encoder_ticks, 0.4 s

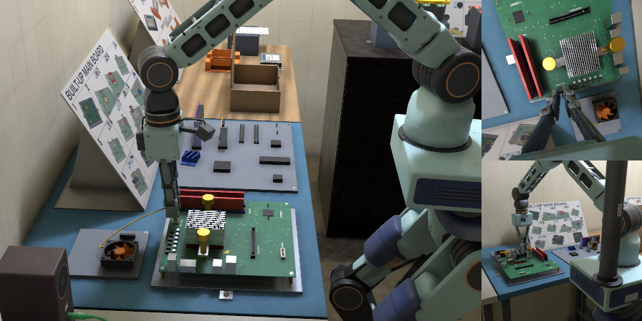R joints -21 45 -1 83 3 56 15, 550 197 64, -7 0 -100, -6 100 0, 11. Torso joints 335. Base. Camera 344 1208 727, 7 -88 -48, -100 -9 3
1811,2561,2034,2993,2080,2683,2214,11,335,0,0,2048

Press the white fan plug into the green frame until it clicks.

1811,2566,2034,2996,2080,2675,2213,10,335,0,0,2048
